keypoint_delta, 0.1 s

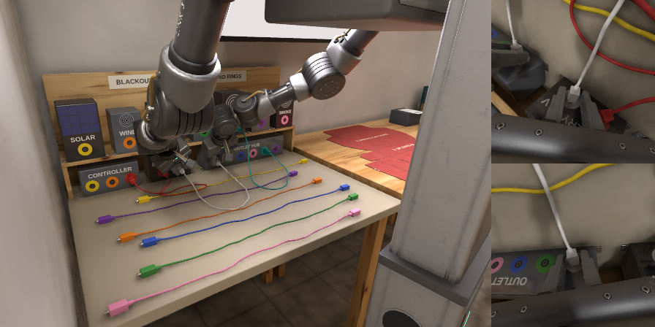R -95 397 995, -16 84 53, -84 17 -52, 25. L -210 397 920, 8 74 67, -74 50 -46, 25. Base. Camera 437, 1 38 93, 100 -2 0

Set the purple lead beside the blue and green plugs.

R500500500 L499500500
